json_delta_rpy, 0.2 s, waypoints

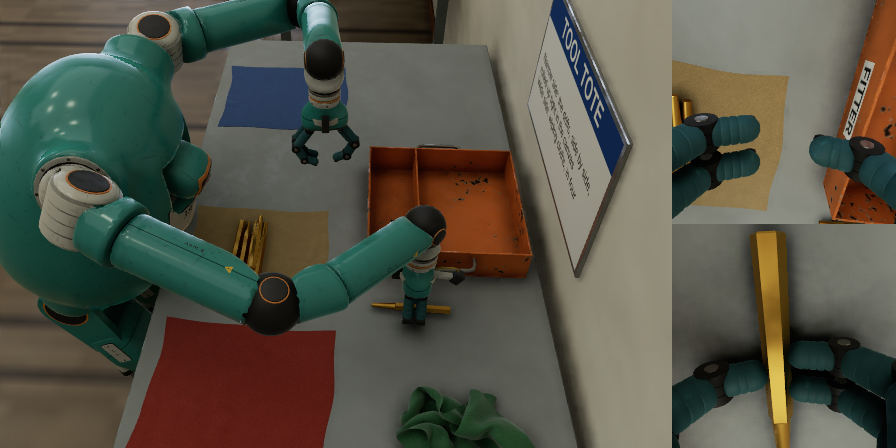R 590 -159 -1, -1 0 -100, -4 -100 0, 11, tips 0 -18 129, 12 10 130, -12 10 130. L 410 100 153, 0 0 -100, 100 9 0, 28, tips 0 24 130, 12 -22 131, -12 -22 131. Base. Camera 483 -935 1022, -4 70 -71, 100 5 0

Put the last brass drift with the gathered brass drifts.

{"right": {"position": {"x": 0.0, "y": 0.0, "z": 2.1}, "grip": 0.00, "thumb": {"thumb_x": 0.0, "thumb_y": 7.6, "thumb_z": -3.3}, "index": {"index_x": 0.0, "index_y": -5.8, "index_z": -3.0}, "middle": {"middle_x": 0.0, "middle_y": -6.9, "middle_z": -3.3}}, "left": {"grip": 0.23, "thumb": {"thumb_x": 0.0, "thumb_y": 0.4, "thumb_z": -0.1}, "index": {"index_x": 0.0, "index_y": -0.1, "index_z": -0.1}, "middle": {"middle_x": 0.0, "middle_y": -0.1, "middle_z": -0.1}}}
